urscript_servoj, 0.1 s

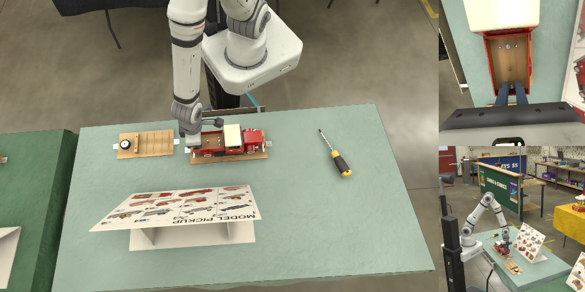R joints 57 29 131 -2 19 59, 269 -326 70, -1 -1 -100, 91 -41 0, 14. Torso joints 531. Base. Camera 658 -393 892, -37 14 -92, 48 88 -6
servoj([0.9957, 0.5140, 2.2942, -0.0321, 0.3322, 1.0331])
rq_move(222)
set_torso([0.531])
set_base([0.000, 0.000, 0.0000])

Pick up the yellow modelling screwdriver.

servoj([0.9966, 0.4954, 2.2963, -0.0247, 0.3468, 1.0259])
set_base([0.000, 0.000, -0.0003])
